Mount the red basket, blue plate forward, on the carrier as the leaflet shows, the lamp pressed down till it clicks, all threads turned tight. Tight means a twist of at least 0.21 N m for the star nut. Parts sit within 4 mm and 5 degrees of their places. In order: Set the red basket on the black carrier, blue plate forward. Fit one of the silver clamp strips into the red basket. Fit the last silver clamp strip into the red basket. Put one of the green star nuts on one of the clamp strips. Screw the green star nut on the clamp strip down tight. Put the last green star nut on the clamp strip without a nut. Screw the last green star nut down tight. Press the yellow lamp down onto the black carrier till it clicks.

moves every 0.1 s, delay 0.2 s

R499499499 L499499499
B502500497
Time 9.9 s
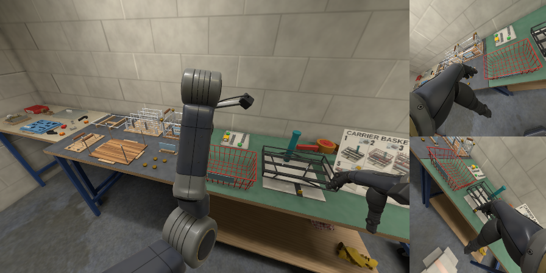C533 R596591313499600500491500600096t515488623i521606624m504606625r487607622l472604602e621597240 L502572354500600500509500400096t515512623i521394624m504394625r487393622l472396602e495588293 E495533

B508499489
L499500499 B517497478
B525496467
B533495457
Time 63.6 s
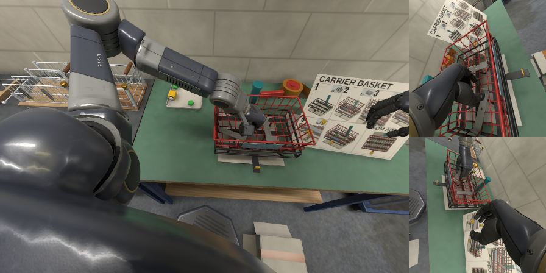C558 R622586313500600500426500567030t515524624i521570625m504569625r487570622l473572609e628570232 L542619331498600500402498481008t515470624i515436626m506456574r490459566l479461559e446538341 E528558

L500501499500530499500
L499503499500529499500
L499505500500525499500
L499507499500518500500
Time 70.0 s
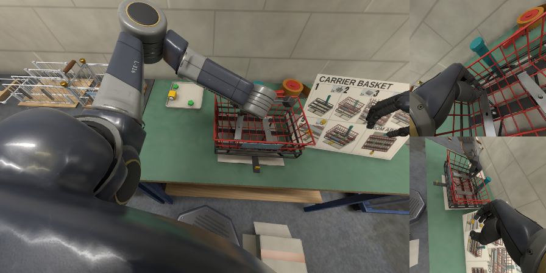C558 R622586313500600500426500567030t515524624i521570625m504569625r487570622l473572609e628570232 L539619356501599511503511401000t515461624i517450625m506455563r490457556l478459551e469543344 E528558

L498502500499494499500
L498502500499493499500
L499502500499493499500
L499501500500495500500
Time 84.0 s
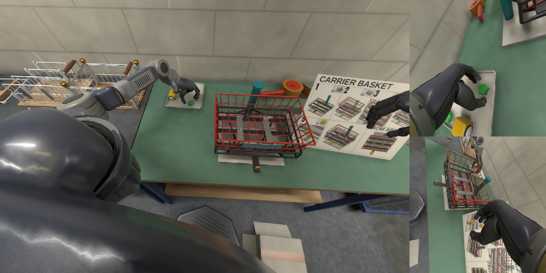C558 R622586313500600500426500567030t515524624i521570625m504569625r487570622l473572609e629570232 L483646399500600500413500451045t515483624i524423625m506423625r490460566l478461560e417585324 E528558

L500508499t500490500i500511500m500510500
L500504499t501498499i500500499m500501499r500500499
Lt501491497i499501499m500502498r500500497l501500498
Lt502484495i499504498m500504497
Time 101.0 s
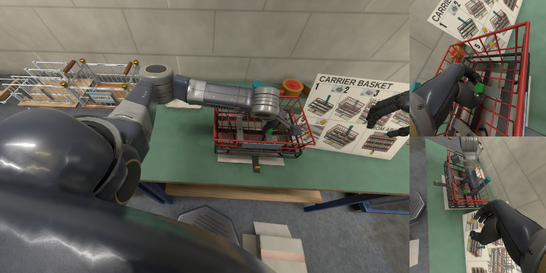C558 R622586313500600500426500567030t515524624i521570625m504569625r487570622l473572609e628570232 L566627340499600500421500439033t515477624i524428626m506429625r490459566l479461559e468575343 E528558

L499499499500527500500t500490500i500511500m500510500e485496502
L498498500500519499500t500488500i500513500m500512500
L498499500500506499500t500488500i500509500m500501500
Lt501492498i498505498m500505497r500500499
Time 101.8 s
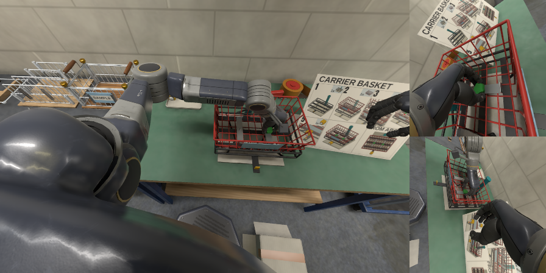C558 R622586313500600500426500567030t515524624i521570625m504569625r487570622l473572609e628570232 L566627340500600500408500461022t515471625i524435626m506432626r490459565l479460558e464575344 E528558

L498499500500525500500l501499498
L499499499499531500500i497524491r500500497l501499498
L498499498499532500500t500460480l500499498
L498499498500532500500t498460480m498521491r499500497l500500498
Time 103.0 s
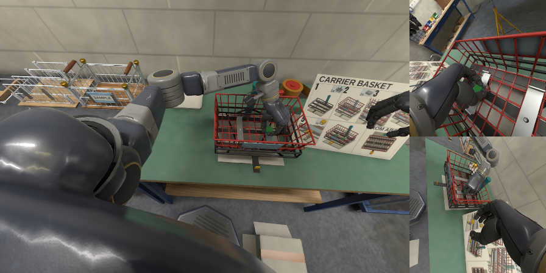C558 R622586313500600500426500567030t515524624i521570625m504569625r487570622l473572609e629570233 L566628339499600499433500575010t524465623i524444624m504435625r490458556l478458551e480578341 E528558

Lt496471484i498514494m502521490
L505497505501500499500
Lt494478488i498515494m503520491
Li497516494m501518491
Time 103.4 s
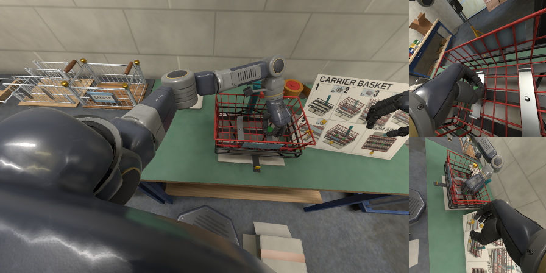C558 R622586313500600500426500567030t515524624i521570625m504569625r487570622l473572609e629570233 L566628339500600498452501588000t526449617i523446623m503439624r490457556l478458551e486577340 E528558

L498500501500500500500t493482490
L497501501t493481490i496518493m497517492
Lt495481489i498519492
Li500521491
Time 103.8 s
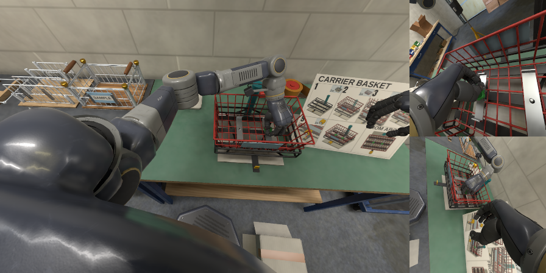C558 R622586313500600500426500567030t515524624i521570625m504569625r487570622l473572609e628570233 L566628337500600497454502589000t525448617i520444625m501446623r490457555l478458551e485577340 E528558

Lt495481488i497523490m496514492
Lt495480488m496515492
hold
L498499500500500500500t496481487i493523490
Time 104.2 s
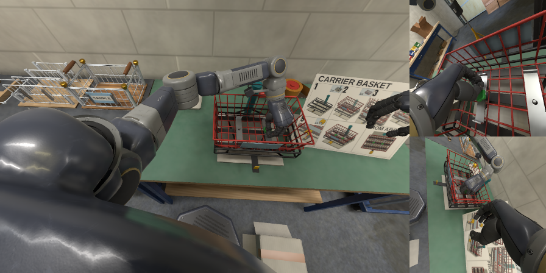C558 R622586313500600500426500567030t515524624i521570625m504569625r487570622l473572609e628570233 L566627337500600497454503589000t525447618i525442626m509448623r490457555l478458551e485577339 E528558

Li493522491
Lt495482486
Li491521491
hold
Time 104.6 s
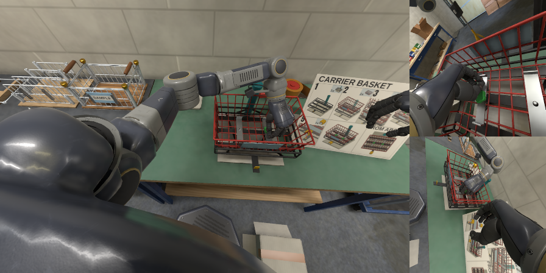C558 R622586313500600500426500567030t515524624i521570625m504569625r487570622l473572609e628570232 L567627336501600496455504589000t525447617i528442626m506450622r490457555l478458551e485577339 E528558

Lt501492493i494512495m499508495r500501501l500500501
Lt499513503i498495501m500495500r500501502
Lt497534509i501479504m501481503r500504506l501502505
Lt498539509i503476504m502477503r500502509l501502508
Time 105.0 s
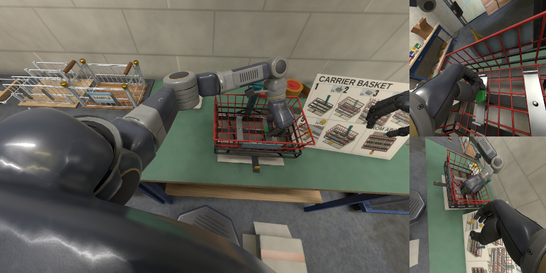C558 R622586313500600500426500567030t515524624i521570625m504569625r487570622l473572609e628570232 L567627336501600496454503589000t516443613i525451624m504450623r490457556l478458551e485577339 E528558

Li503478503
Lt497536507i499489500l500501504
L496506506t497536508i498497499r500500502
Lt497538508i498498499
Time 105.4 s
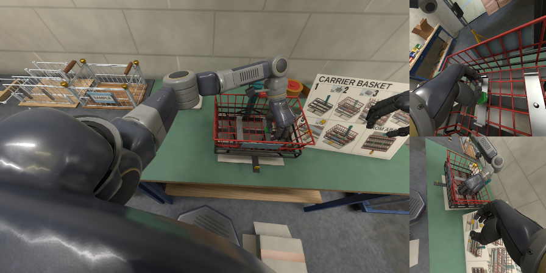C558 R622586313500600500426500567030t515524624i521570625m504569625r487570622l473572609e628570233 L567626336501600497454504589015t517458616i527427628m506428625r490460565l479460559e486577340 E528558

Lt498537508i498499499
Lt498533505i499500499
L495512508502499501500
L494511514503497502500t498528503i500501500
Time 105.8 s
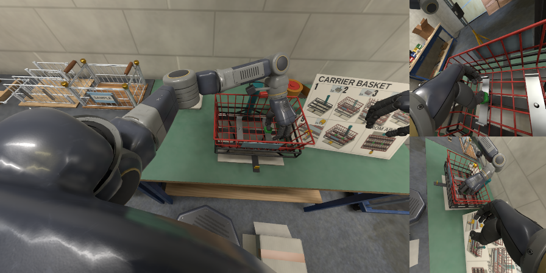C558 R622586313500600500426500567030t515524624i521570625m504569625r487570622l473572609e628570234 L568624336501600497454504589030t517471621i524425626m506427626r490460566l479461560e486576340 E528558

L494509514t497526502i500501500
L495506508t497513501
L498495500t499488500
L498493497t500482500
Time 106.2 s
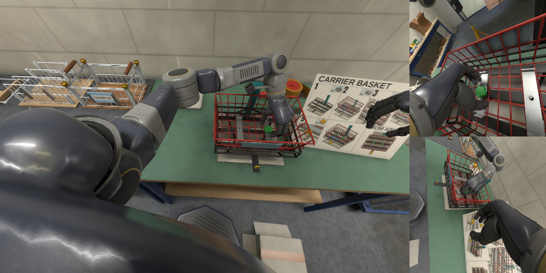C558 R622586313500600500426500567030t515524624i521570625m504569625r487570622l473572609e628570232 L566626340499600499452500588057t515498625i524426626m506426626r490460566l479461560e485576339 E528558

L499495497
L499497499t501492500
L499499501501486500500t500497500
L498500501501465500500e464506509
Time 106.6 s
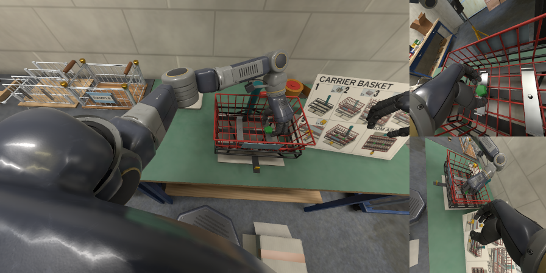C558 R622586313500600500426500567030t515524624i521570625m504569625r487570622l473572609e628570232 L566624340500600500452500588040t515482625i524426626m506426626r490460566l479461560e485575340 E528558

L497500500500454500500
L497499499500453499500
L498499498500456499500e470496504
L500499498500459500500
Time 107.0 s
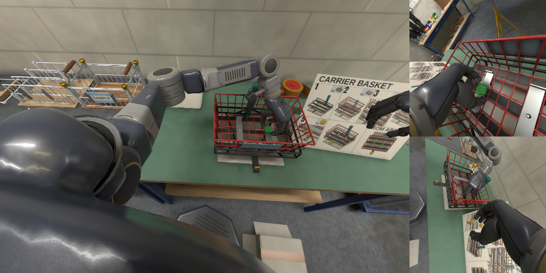C558 R622586313500600500426500567030t515524624i521570625m504569625r487570622l473572609e628570232 L566624340499600500414499552038t515480625i524426626m506426626r490460566l479461560e468578342 E528558

L500499498500460500500e490505499
L500500499500459500500e499528492
L499500500500456500500e509539487
L499499500500463499500e514530488
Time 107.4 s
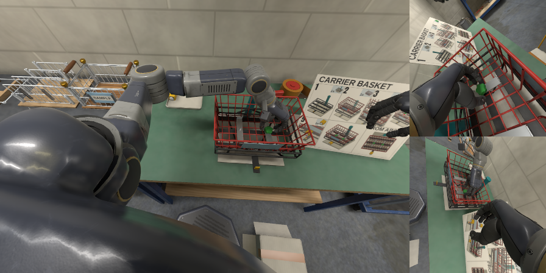C558 R622586313500600500426500567030t515524624i521570625m504569625r487570622l473572609e628570232 L566625340499600500400499491038t515480625i524426626m506426626r490460566l479461560e463581342 E528558

L499499500500481499500
hold
hold
L498500500500500501500
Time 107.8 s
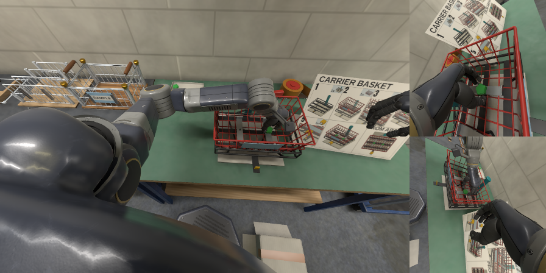C558 R622586313500600500426500567030t515524624i521570625m504569625r487570622l473572609e628570232 L566624340501600500412500452038t515480625i524426626m506426626r490460566l479461560e466588339 E528558

hold
L499501500500504500500t500491500i500510500m500508500
L500504500501512500500t500487500i500514500m500512500
L500506501500518500500t500487499i500515499m500513499
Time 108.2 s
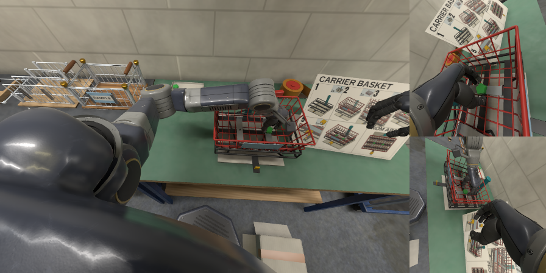C558 R622586313500600500426500567030t515524624i521570625m504569625r487570622l473572609e628570232 L566624340500600500412500452038t515480625i524426626m506427626r490460566l479461560e466588339 E528558

L499507501500520500500t501491498i499505498m500503498
L498507500500517500500t502476492i498510496m500507496r500500498l500499498
Lt504462483i496516493m499513493r500500497l501500497
Lt505458479i496521492m499517492
